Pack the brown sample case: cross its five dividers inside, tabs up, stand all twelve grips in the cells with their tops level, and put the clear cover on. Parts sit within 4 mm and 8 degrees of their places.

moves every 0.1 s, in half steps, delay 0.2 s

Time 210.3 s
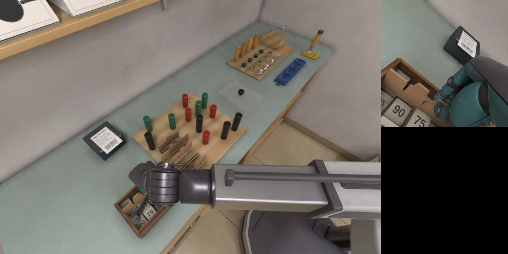C554 R460646295500600498425501566000t516541621i524554621m508553622r492526571l482531564e509595279

R501518503
hold
R501502503
hold
Rt502520490i497491496m498490494r500500498
Rt501507497i499497499m499496498r500500499l500500501
R499500502498502499500t500499500i500501500m500501500r499500500l499500500
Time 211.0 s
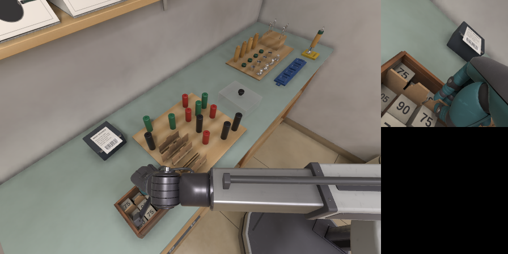C554 R460650295500600498425501566000t516541621i524554621m508553622r492526571l482531564e509598279

Rr499500500l501500500
Rt500499500i500501500m500501500r500500499l501500500
Rm500501500r501500500l501500500
Rt500498500i500503501m500503500
Rt500493500i500507502m500507500r500501502l500501502
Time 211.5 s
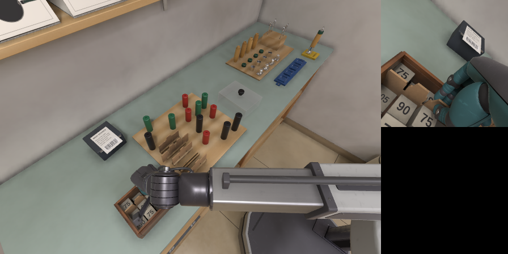C554 R460650295500600497425502566002t516539622i524556621m508555622r492526571l482531564e509598279

R501500503m499506500r499502503
Rt499496500m498504500l500501502
R501490503m498502500l500501502
R501468503t500498500i500503500m499504500r500501501l500501502
R504444512r500501501l500501502
R516424535502500501500r500501501
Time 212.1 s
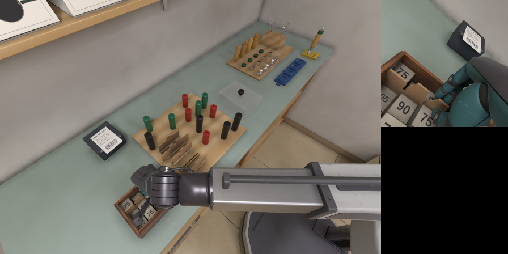C554 R460650295500600497425502566014t515533622i524562623m507562622r491528574l481532566e509598279

R528424560r500501501l501500502
R542444582r500501501
R549466597r500501501
R551484604503500499500r500501501l500500502
R551494606r500501501
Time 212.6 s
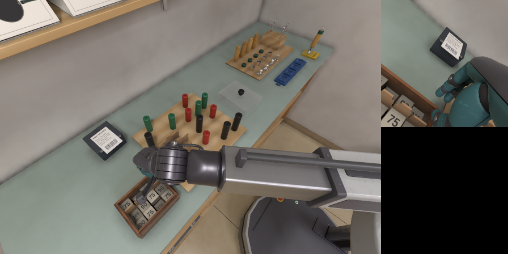C554 R466634305499600498425501566019t515531622i524565623m507565622r491530576l482532568e515584288

R553502607r500501501
R553514605
R551528600502500501500
R541540584
R526546553503498499500
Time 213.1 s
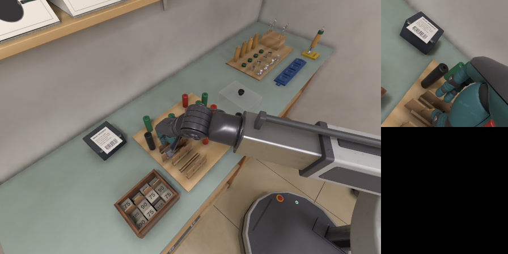C554 R481634335500600499425500566019t515531622i524565623m507565622r491531578l482532570e530585314

R511540525
R504524508
hold
hold
hold
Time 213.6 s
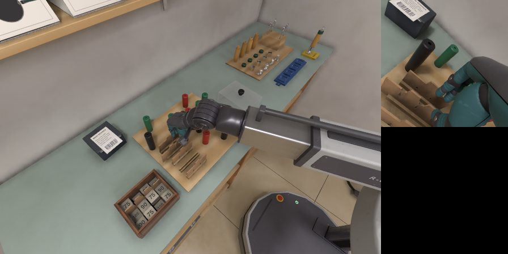C554 R486642344500600500424500565019t515531622i524565623m507565622r491531578l482532570e533592319

R502516501t500502500i500495499m500498500
R502532501500502500500t500504501i500493499m500496501
R502538501t500504500m500496500
R499528502t500504500m500495500
R499516502t500504500i500497499m500495500
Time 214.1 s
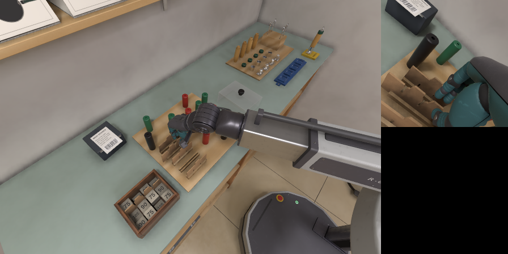C554 R486647344500600500425500566014t515533622i524560622m507563623r491531578l482532570e533594319

Ri500495499m500495500
R501500503t499504500m500495500
R501500503t499505500i500502501m500495500
Ri499500500m500495500
Rt501506498i499495499m499498499r500500499
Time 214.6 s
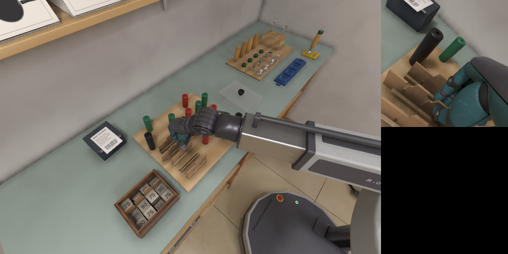C554 R486650344500600500425500566002t515538622i524555621m507556623r491531578l482532570e533598319

Rt503517491i498489496m499492494r500499496l501500497
Rt504528484i497484494m498486491l502499496
Rt505529483i496485494m499485491r500496495
Rm498486492r500496494
Ri495486494r500496494
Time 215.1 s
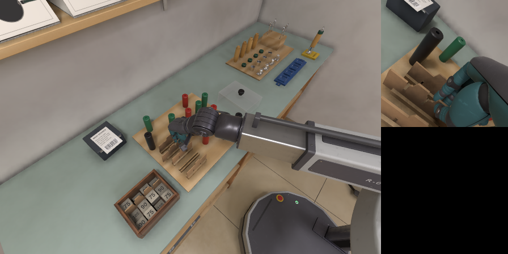C554 R486650344500600500425500566000t516540621i525553621m508552621r492530575l483531567e533598319

Rm499487493
Rr500499496
hold
hold
hold
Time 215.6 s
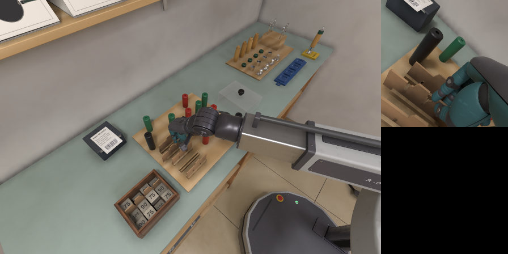C554 R486650344500600500425500566000t515541621i528552620m507553622r492527571l483531565e533598319

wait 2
R501478503
R499454502
R499426497497500501500
R498410489
R493404472497500501500
R485412457497500503500
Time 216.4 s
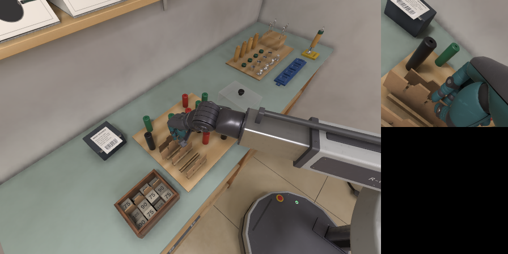C554 R486641343500600500425500566000t515541621i528552620m507553622r492527571l483531564e533591319

R479426438
R476444422497500501500
R473464411497500501500
R473478406497498503500
R471494406497498503500
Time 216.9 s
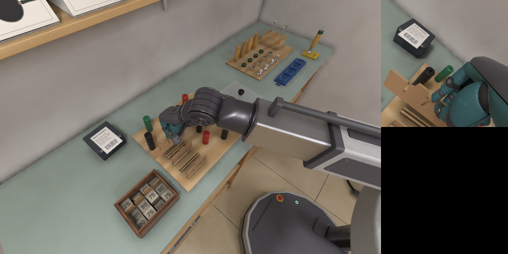C554 R481619327498600498425499566000t515541621i528552620m507553622r492527571l483531564e529572304

R470502403495500503500
R469510405495500503500
R470518408
R474536415497500503500
R478550429
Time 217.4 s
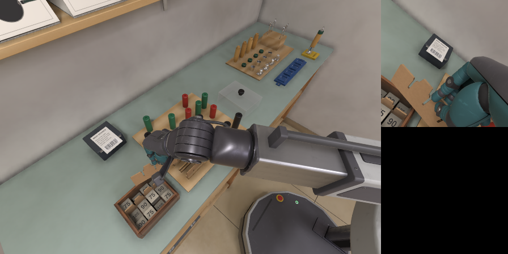C554 R473618304496600496425499566000t515543620i528552620m507553622r492527571l483531564e524572288

R486552455
R494542481497498501500
R499524497
hold
hold
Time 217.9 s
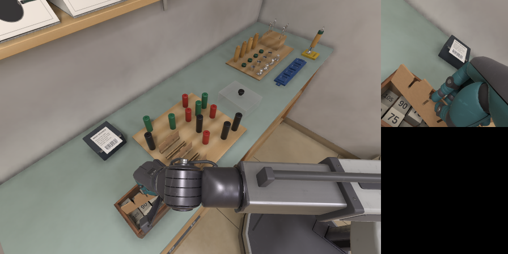C554 R468630288494600494424499565000t516543620i528552620m507553622r492527571l483531564e520582275

hold
R501500503
R501500503499498502500
R499504502502486507500
R499506502504474512500
R501508503506468515500
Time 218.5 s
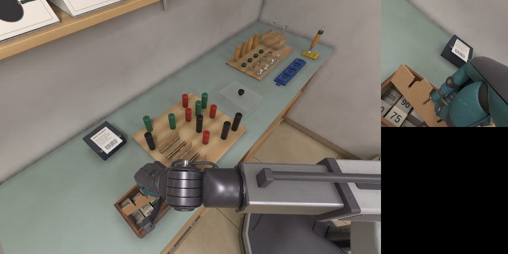C554 R468631288493600494423498564000t516543620i528552620m507553622r492527571l483531564e520583275

R501508503504472512500
R501514503502484507500
R499518502501494504500
R503520505499498502500
R504518508
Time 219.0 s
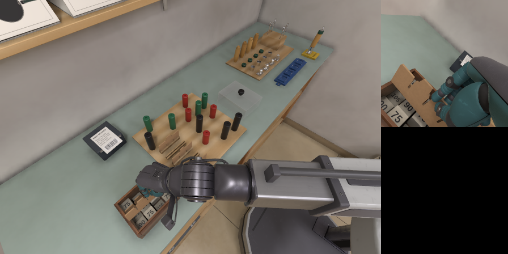C554 R468634288485599496412489546000t516543620i528552620m507553622r492527571l483531564e527587279

R503516505501500498500
R498516499504500495500
R493518496509500492500
R492520493511500491500
R495520496
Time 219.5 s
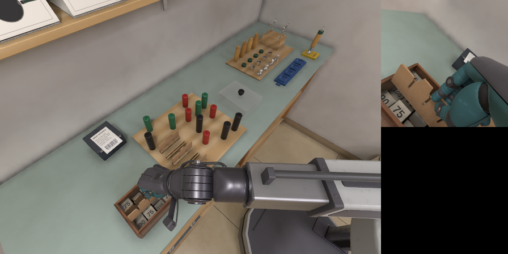C554 R468639288488599499412490546000t516543620i528552620m507553622r492527571l483531564e525592278

R497520501
R501514503
hold
R499500502
hold
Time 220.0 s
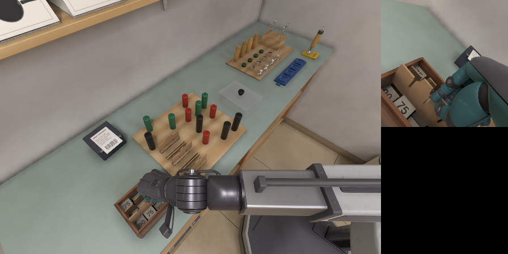C554 R467643287490599502411490545000t516543620i528552620m507553622r492527571l483531564e524595276

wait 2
R501514503501500498500
R501530503
R499536502
R499532502
R499516502
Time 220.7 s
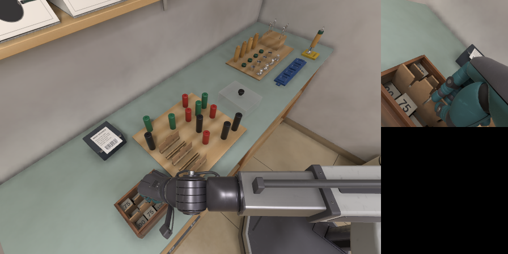C554 R467646287491600502411491545000t516543620i528552620m507553622r492527571l483531564e523597276

R501506503
hold
hold
Rt503520489i494490496m498490495r500500498
R499500504498502499500t501507497i498497499m499497498r500500499l500500501
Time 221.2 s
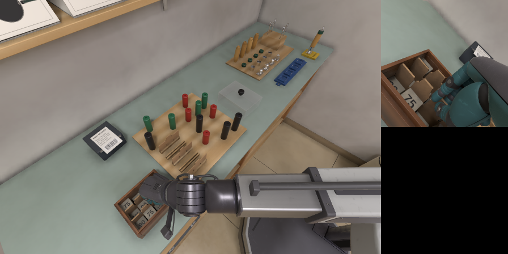C554 R467650287491600502411491545000t516543620i528552620m507553622r492527571l483531564e523601276

Rt500499500i500501500m500501500r499500500l500500499
Rr500500499l501500500
Rm501501500r500500499l501500500
Rt500500499i499500501r501500500l500500501
R501500503t500498500i500502501m500503500
Rt500493500i498506502m500507500r500501502l500501502
Rt500491501i497510502m499510500l500501502
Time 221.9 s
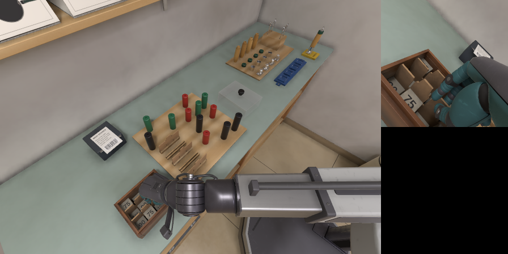C554 R467650287491600501412491546000t515540621i529554621m508555622r492527572l483530564e523601276

Rt500494501i497508502m499506501r499503505l500502504
Rt500498501i498503501m499502501l500501502
R499492502t500499501i498501500m499500501r499503503l500501502
R499472502t500498500i499502500m500501500l500500502
R506448508500504500500i499502500r500501501l500500503
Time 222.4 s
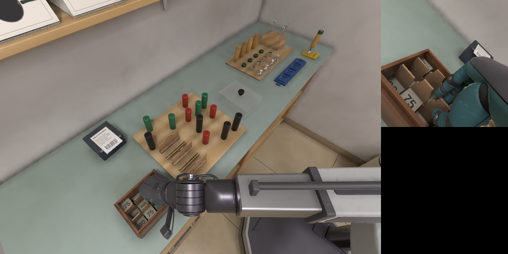C554 R467650288491600501412491546016t515532622i525564623m507564623r492529576l482532567e523601276

R521426520501508498500t500498500l500500502
R538424536499510496500m500501500l500500502
R557440555497512495500
R572462569497512495500
R579482573499512496500
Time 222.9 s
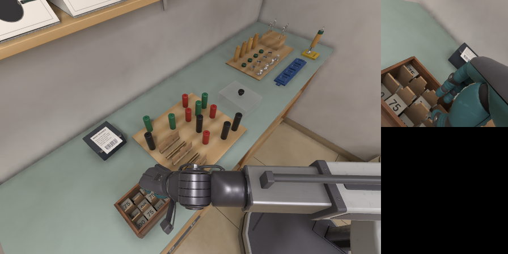C554 R473635292493600502414493551020t515530622i524565623m507565623r492531578l482532570e529586280

R581496574500512494500
R582504574500512494500
R579514573499512496500
R574530569499512496500
R559542556498512493500
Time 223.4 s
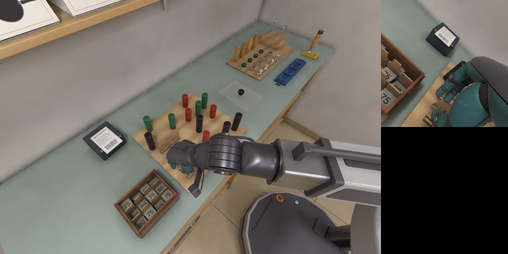C554 R494632310497600501420497560020t515530622i524565623m507565623r492531578l482532570e546585293

R535546533
R516540516499504497500
R504522508501502498500
hold
hold
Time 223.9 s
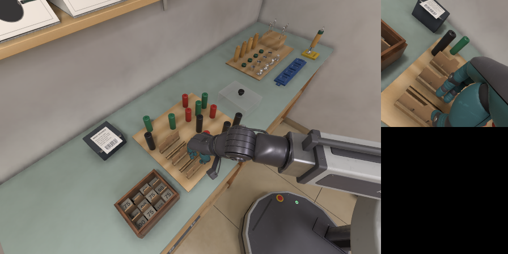C554 R504642319499600500424500565020t515530622i524565623m507565623r492531578l482532570e552591298

hold
R499516502500502500500t500503500i500497500m500497500
R500532500t500505500i500495499m500495500
R500538500t500505500m500495500
R499530502t500505500i500496499m500495500
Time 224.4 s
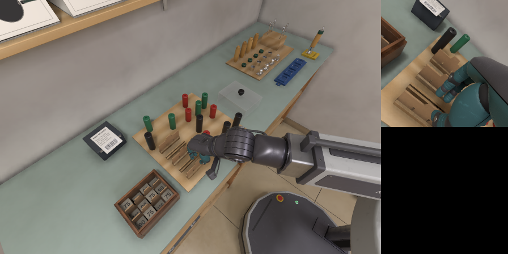C554 R504643320500600500425500566019t515530622i524565623m506565623r492531578l482532570e552592298

R499518504t500504500i500499500m500495500
Rt500504500m500495500
R501500503t500504500m500495500
Rt500504500i500499500m500495500
Rt500504500m500496500
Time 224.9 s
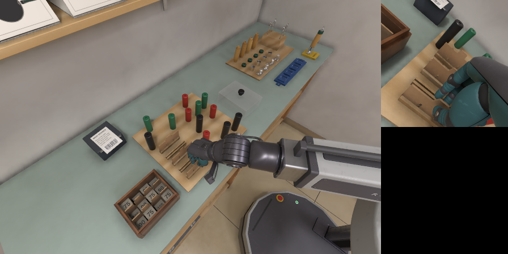C554 R504650320500600500425500566006t515537622i524560622m507557623r492531578l482532570e552597298

Rt500499500m500500499
Ri500496499
Ri500495499
hold
Ri500496499
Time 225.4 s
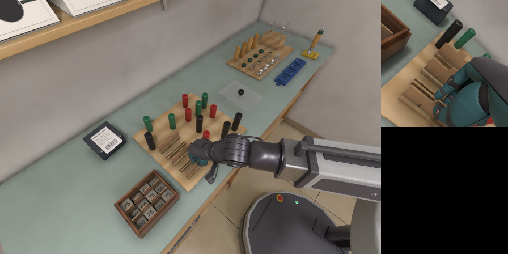C554 R504650319500600500425500566003t515538622i524557622m507555623r492531578l482532570e552597298

Rt501508497i499498499m499497499
Rt502520491i498492497m499491496r500499497l501500497
Rt504530484i496487495m499486493r500499496l502499496
Rt504530483i496485494m499485492r500499496
Rr500499496l502500496
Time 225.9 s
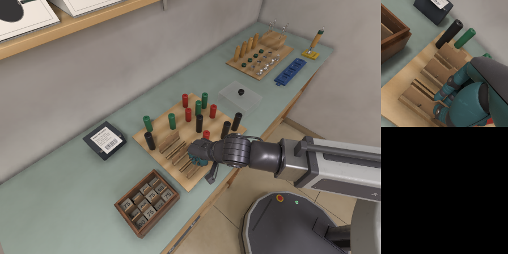C554 R504650320500600500425500566000t515540622i524554621m506554622r492531578l482532570e552597298

Rm502486492r500496494l501500497
Rr500496494
hold
Rt506528484
hold
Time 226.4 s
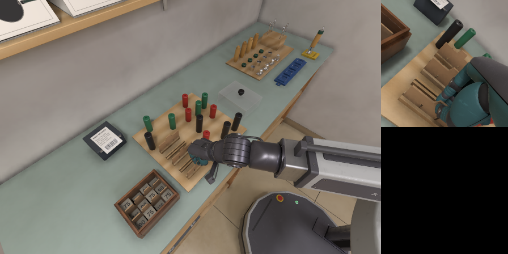C554 R504650320500600500425500566000t514541621i519554621m505553622r492527571l483531563e552597298

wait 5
R499478502500498500500
R499456502500496500500
R497440501500484500500
R496434499500470500500
R489432494500464500500
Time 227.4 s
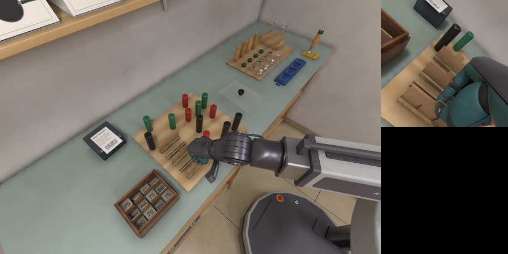C554 R504645319500600501424500565000t515541621i519554621m505553622r492526570l483531563e552594298

R482434490498462499500
R474440483498462499500
R468444476500462500500
R459452471499462502500
R454462468497462501500
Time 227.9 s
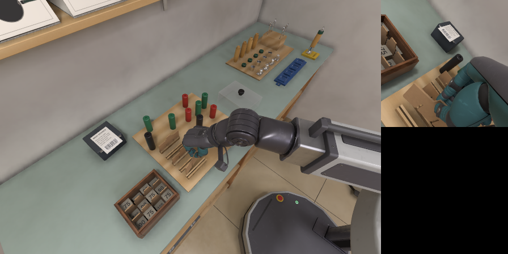C554 R500628316500600501408500539000t515541621i519554621m505552622r492526570l483531563e551580302

R449470464498462499500
R448480459498462499500
R446486459497462501500
R446490459497464501500
R445494458500462500500
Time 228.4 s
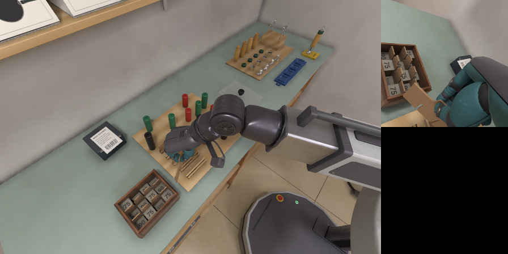C554 R487618306500600501400500501000t515541621i519554621m505552622r492526570l483531563e537572302

R445500458500462500500
R445504458497462501500
R444504460497462501500
R444506460498464499500
R445512458498462499500
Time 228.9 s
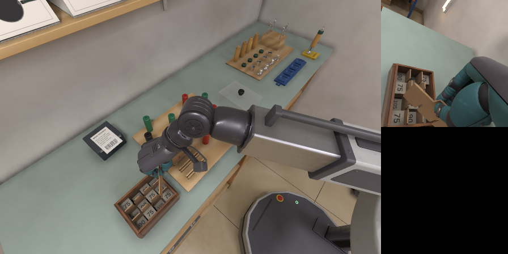C554 R474618295500600501404500471000t515541621i519554621m505552622r492526570l483531563e523571301

R446518459497462501500
R450524462499462502500
R457534466500464500500
R463542473498466499500
R478542484498472499500
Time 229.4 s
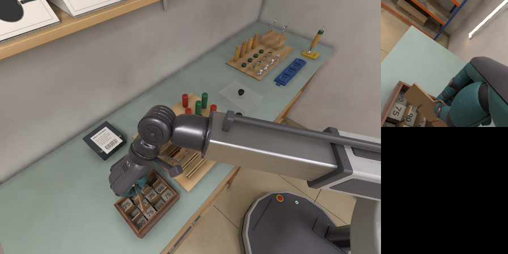C554 R458622283500600501422500437000t515541621i519554621m505552622r492526570l483531563e501575298

R491532495499482502500
R498520499500490500500
hold
hold
hold
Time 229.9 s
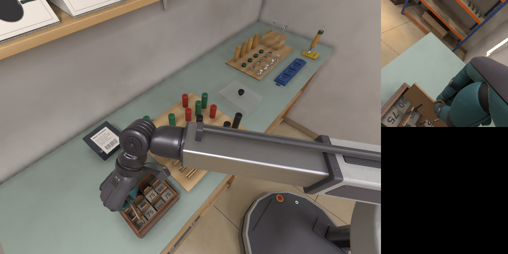C554 R454630280500600500435500424000t515541621i519554621m505552622r492526570l483531563e494581299

hold
hold
R501496503
hold
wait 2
R499502502498496499500
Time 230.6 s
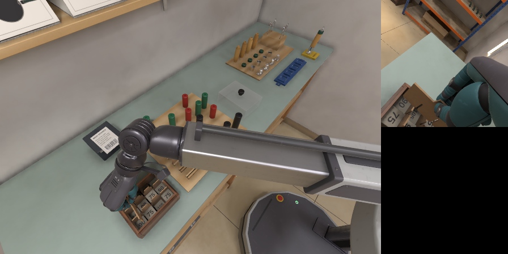C554 R454630280500600500435500424000t515541621i519554621m505552622r492526570l483531563e494581299

R499502502498490499500
R499504502498488499500
R501506503498488499500
R501514503501490498500
R499522502501492498500
R500526500
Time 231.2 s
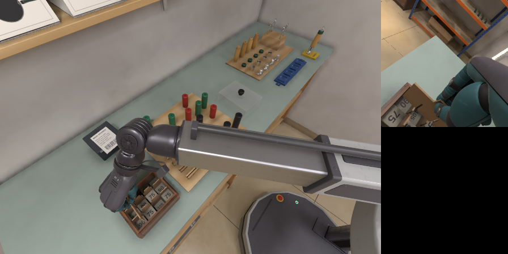C554 R454631280501600499441500419000t515541621i519554621m505552622r492526570l483531563e491583300

R501528503498498499500
R501528503
R501526503
R500528500
R499530502
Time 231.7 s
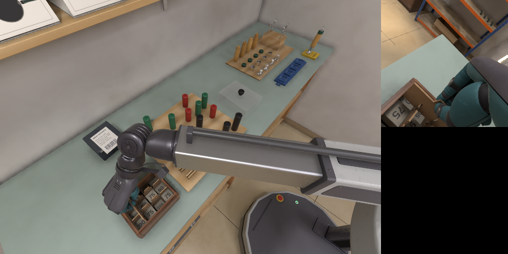C554 R454639280502600499444500417000t515541621i519554621m505552622r492526570l483531563e490589301

R499534502
R501544504
R498554506
R498558506
R501544504
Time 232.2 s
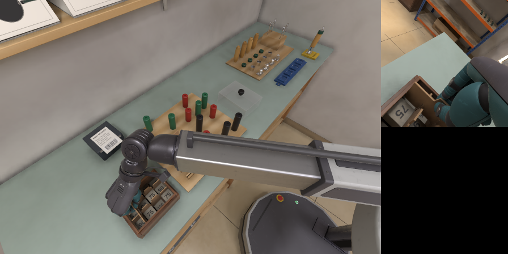C554 R454643279501600499444499417000t517542620i519554621m505552621r492526570l483531563e490593300

hold
hold
R499512502
R501496503
R501482503
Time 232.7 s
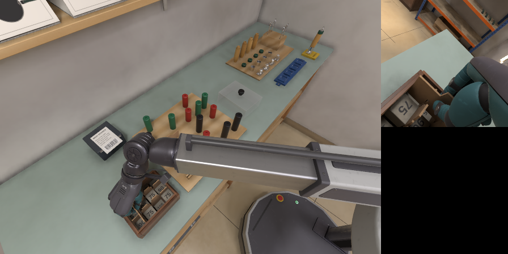C554 R454647280501600499444499417000t519543620i519555621m505552621r492526570l483531563e490596301

R501466503
R501456503
R501456503
R499456502
R499458502
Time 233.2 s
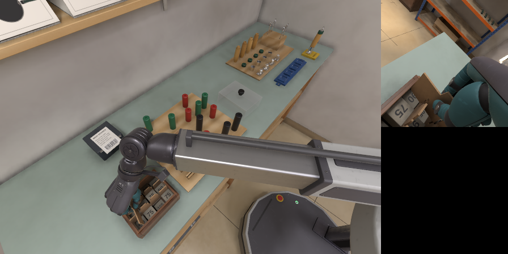C554 R454639280502600499444500417000t520543620i518556621m505550621r492526570l483531563e490589301

R501462503
R501466503
R501480503m500489494
hold
hold
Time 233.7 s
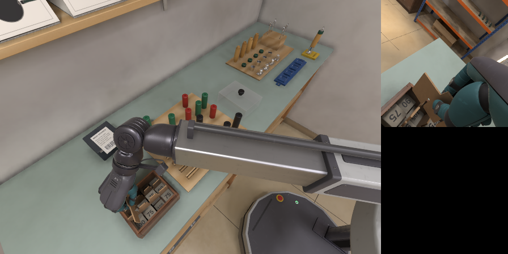C554 R454631280501600499444500417000t520544620i518556621m505550621r492526570l483531563e490582301

hold
R503480505500502500500
R508460509500508500500
R528460524499518502500
R549472542499530502500
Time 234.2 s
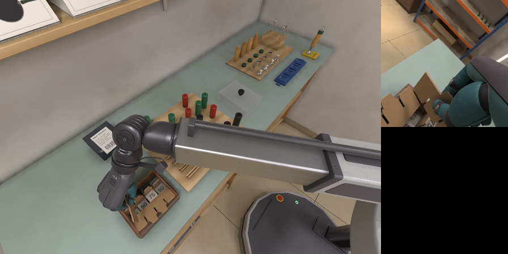C554 R454626280502600499442500419000t520544620i518556621m503549620r492526570l483531563e492578301

R562482553500536500500
R564488553500538500500
R562494553500538500500
R564496555500538500500
R564498555500536500500
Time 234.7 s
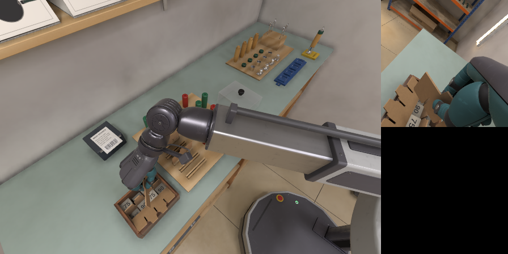C554 R469622292500600498420499440000t520544620i518556621m503549620r492526570l483531563e513574306

R564500553500536500500
R562504553500536500500
R562508553500536500500
R562514553500538500500
R560522552502538501500
